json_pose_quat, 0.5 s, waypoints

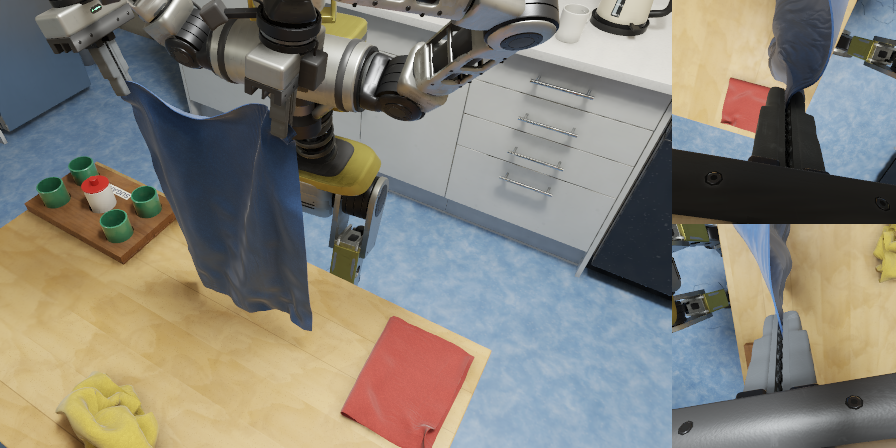R 354 -114 1291, 0 26 -97, 100 0 0, 2. L 353 141 1297, 0 -14 -99, -100 -1 0, 2. Base. Camera 832 422 1691, -64 -27 -72, -40 92 1
{"right": {"position": [0.354, -0.114, 1.291], "rotation": [0.090, -0.700, -0.702, -0.093], "gripper": 0.002}, "left": {"position": [0.353, 0.141, 1.297], "rotation": [0.046, 0.707, -0.704, 0.049], "gripper": 0.002}, "base": [0.000, 0.000, 0.000]}

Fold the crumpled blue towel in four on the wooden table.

{"right": {"rotation": [0.090, -0.700, -0.703, -0.093], "gripper": 0.000}, "left": {"position": [0.354, 0.141, 1.297], "rotation": [0.047, 0.707, -0.704, 0.049], "gripper": 0.000}}
